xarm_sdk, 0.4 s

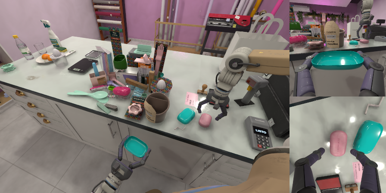R 309 -511 55, -3 4 -100, 85 52 0, 69, tips 0 -44 146, 0 42 147. L 334 -115 21, 53 -84 11, -85 -53 2, 101, tips 0 59 146, 0 -58 147. Camera 89 -38 572, 65 -31 -69, -43 -90 0
right.set_servo_cartesian([309.3, -511.2, 55.1, -180.0, -2.9, 121.3])
right.set_gripper_position(468)
right.move_thumb(0.0, -43.6, 146.2)
right.move_index(0.0, 42.4, 146.8)
left.set_servo_cartesian([333.9, -114.9, 20.9, 8.9, -83.6, 113.2])
left.set_gripper_position(680)
left.move_thumb(0.0, 59.0, 146.2)
left.move_index(0.0, -58.4, 147.0)

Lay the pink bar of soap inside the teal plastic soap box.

right.set_servo_cartesian([304.7, -501.0, 25.3, -180.0, -3.1, 120.5])
right.set_gripper_position(487)
right.move_thumb(0.0, -44.6, 146.2)
right.move_index(0.0, 44.3, 146.8)
left.set_servo_cartesian([334.0, -115.2, 21.0, 8.8, -83.6, 113.3])
left.set_gripper_position(578)
left.move_thumb(0.0, 25.0, 145.3)
left.move_index(0.0, -4.2, 137.5)
